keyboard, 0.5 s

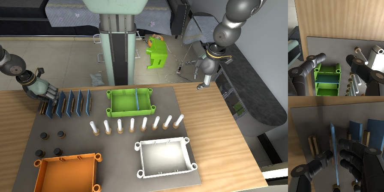R -402 631 384, 12 99 3, 98 -12 13, 12, tips 0 -15 145, 23 14 146, 0 15 146, -23 14 146. L 282 473 418, 0 100 0, 11 0 -99, 38, tips 0 29 145, 23 -103 129, 0 -27 147, -23 -103 129. Base. Camera 1458, 7 82 56, 100 -9 0

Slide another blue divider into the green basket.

R> f9 x12 thumb 0 6 0 index 0 -6 0 middle 0 -6 0 ring 0 -7 0
